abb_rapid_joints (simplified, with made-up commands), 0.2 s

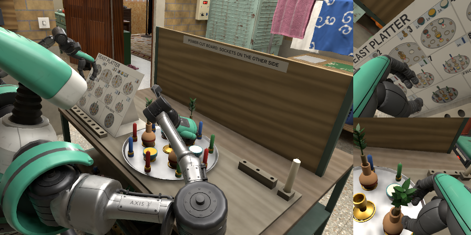R joints 112 59 -81 130 -119 81 -75, 520 -115 148, 22 38 -90, 91 -42 4, 26, tips 15 26 124, 24 67 125, 7 67 125, -10 41 65, -22 39 59. L joints 116 96 -69 111 87 -88 20, 449 459 210, -1 1 -100, -99 -12 1, 25, tips 15 -27 124, 23 -67 126, 7 -67 125, -10 -40 66, -22 -39 60. Torso joints 154. Base. Camera -29 -672 620, 61 65 -45, 75 -65 7
T_ROB_R: MoveAbsJ [112.4,59.1,-80.8,130.0,-118.9,81.4,-74.9], v10, fine, tool0;
T_ROB_R: g_MoveTo 25.5;
T_ROB_R: Set_thumb [14.7,26.5,124.0];
T_ROB_R: Set_index [23.7,66.7,125.2];
T_ROB_R: Set_middle [6.6,67.3,125.1];
T_ROB_R: Set_ring [-9.5,40.6,65.5];
T_ROB_R: Set_little [-21.7,39.2,59.4];
T_ROB_L: MoveAbsJ [116.4,96.4,-69.0,110.5,87.2,-87.6,20.1], v10, fine, tool0;
T_ROB_L: g_MoveTo 25.2;
T_ROB_L: Set_thumb [15.2,-26.7,124.4];
T_ROB_L: Set_index [23.4,-67.2,125.6];
T_ROB_L: Set_middle [6.5,-66.7,125.5];
T_ROB_L: Set_ring [-10.2,-40.3,65.6];
T_ROB_L: Set_little [-21.7,-38.8,59.6];
Set_torso [153.8];
Set_base [0.0,0.0,0.0];

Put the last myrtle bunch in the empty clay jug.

T_ROB_R: MoveAbsJ [110.7,58.3,-81.0,131.0,-122.5,79.1,-70.8], v80, fine, tool0;
T_ROB_R: g_MoveTo 21.3;
T_ROB_R: Set_thumb [14.7,29.5,124.0];
T_ROB_R: Set_index [23.7,63.7,125.2];
T_ROB_R: Set_middle [6.6,63.7,125.1];
T_ROB_R: Set_ring [-9.5,40.6,65.6];
T_ROB_R: Set_little [-21.5,39.2,59.5];
T_ROB_L: g_MoveTo 25.7;
T_ROB_L: Set_thumb [15.4,-26.8,124.4];
T_ROB_L: Set_index [23.8,-67.4,125.6];
T_ROB_L: Set_middle [6.6,-66.7,125.5];
T_ROB_L: Set_ring [-10.3,-40.3,65.7];
T_ROB_L: Set_little [-21.3,-39.3,59.2];
Set_base [0.0,-0.1,0.0];
